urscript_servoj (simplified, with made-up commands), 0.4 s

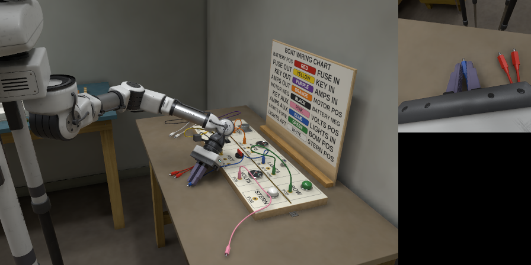R joints -56 83 108 83 -124 -100 -53, 635 64 15, -67 -34 -67, -45 89 0, 11. Torso joints 655. Base. Camera 351 -925 700, 27 86 -43, 95 -30 -1
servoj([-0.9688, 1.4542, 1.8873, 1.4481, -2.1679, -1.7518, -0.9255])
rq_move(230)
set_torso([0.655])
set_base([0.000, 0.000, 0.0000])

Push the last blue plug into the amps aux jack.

servoj([-0.9917, 1.5476, 1.8421, 1.5095, -2.2321, -1.7611, -0.9688])
rq_move(255)
set_torso([0.653])
